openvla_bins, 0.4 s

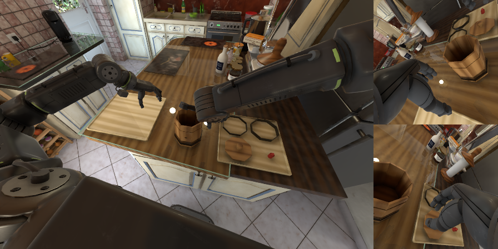R 96 -5 483, 1 62 78, 54 -66 52, 25, tips 13 21 105, 20 58 106, 6 58 105, -8 34 56, -18 33 50. L -155 -96 549, 0 61 79, -83 44 -34, 68, tips 12 1 104, 17 -80 105, 4 -80 105, -11 -80 102, -23 -81 89. Base. Head 18 52. Camera 611, 0 -61 -79

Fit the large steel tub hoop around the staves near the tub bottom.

128 128 128 128 128 128 77 128 128 128 128 128 128 128 128 128 128 128 128 128 128 128 128 128 128 128 128 128 217 128 128 128 128 128 128 128 128 128 128 128 128 128 128 128 142 32 159 128 128
